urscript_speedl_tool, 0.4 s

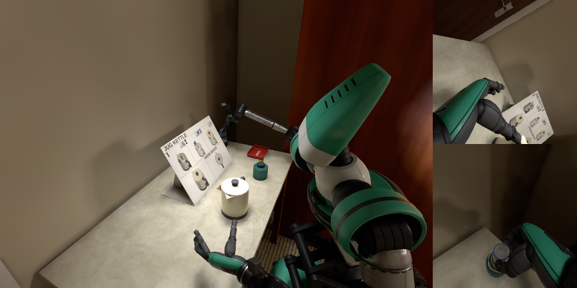R 34 591 1333, -47 88 2, 7 1 100, 23, tips 15 19 124, 15 70 125, 6 44 63, -10 42 57, -22 42 51. L -14 531 469, -14 -13 98, 96 -27 10, 96, tips 15 12 123, 21 -106 124, 4 -106 125, -13 -107 122, -28 -104 102. Base. Camera 705, -1 46 89, 100 2 0

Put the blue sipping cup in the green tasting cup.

speedl(in_tool([-0.001, 0.000, 0.024, 0.00, 0.00, 0.00]), a=5) # right
rq_move(236) # right
set_thumb([0.000, 0.000, 0.000]) # right
set_index([0.000, 0.000, 0.000]) # right
set_middle([0.000, 0.000, 0.000]) # right
set_ring([0.000, 0.000, 0.000]) # right
set_little([0.000, 0.000, 0.000]) # right
speedl(in_tool([0.000, 0.000, 0.000, 0.00, 0.00, 0.00]), a=5) # left
rq_move(0) # left
set_thumb([0.000, 0.000, 0.000]) # left
set_index([0.000, 0.000, 0.000]) # left
set_middle([0.000, 0.000, 0.000]) # left
set_ring([0.000, 0.000, 0.000]) # left
set_little([0.000, 0.000, 0.000]) # left
set_base([0.000, 0.000, 0.000])
